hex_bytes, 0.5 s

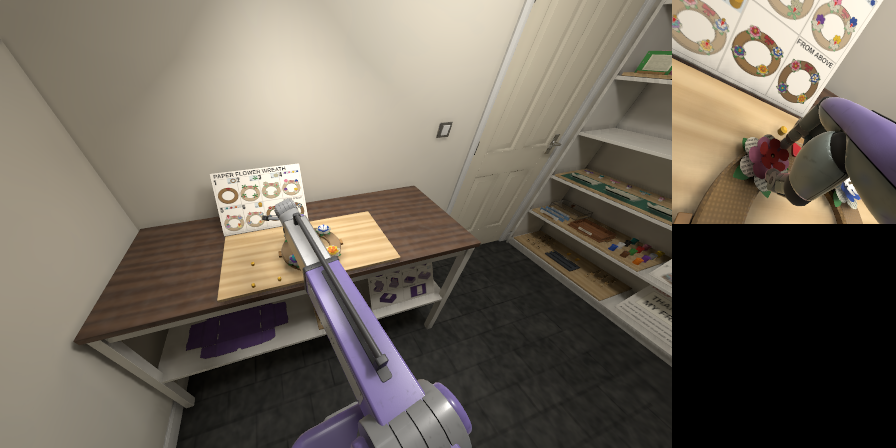R -196 657 768, -3 100 1, 1 -1 100, 10, tips 15 29 122, 15 72 123, 7 36 84, -8 31 76, -18 32 68. Base. Camera 735, 0 62 78, 100 0 0

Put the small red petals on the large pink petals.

8007FB80F800800800DAA8007CE80A7F78328028008008008017FF813800800800800800800
